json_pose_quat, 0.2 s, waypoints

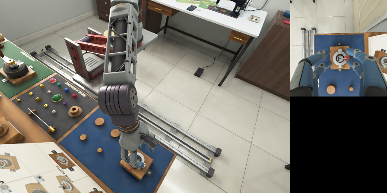R 818 -604 897, 37 -2 -93, 0 -100 1, 38, tips 18 -28 146, 18 27 146, -18 31 149, -18 -27 146. Camera 886 -767 1426, -30 56 -77, 82 56 9
{"arm": {"position": [0.818, -0.604, 0.897], "rotation": [0.008, 0.982, -0.001, 0.187], "gripper": 0.038, "thumb": [0.018, -0.028, 0.146], "index": [0.018, 0.027, 0.146], "middle": [-0.018, 0.031, 0.149], "ring": [-0.018, -0.027, 0.146]}}

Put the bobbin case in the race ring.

{"arm": {"position": [0.800, -0.603, 0.951], "rotation": [0.007, 0.982, -0.001, 0.188], "gripper": 0.055, "thumb": [0.018, -0.035, 0.146], "index": [0.018, 0.035, 0.146], "middle": [-0.018, 0.035, 0.146], "ring": [-0.018, -0.035, 0.146]}}
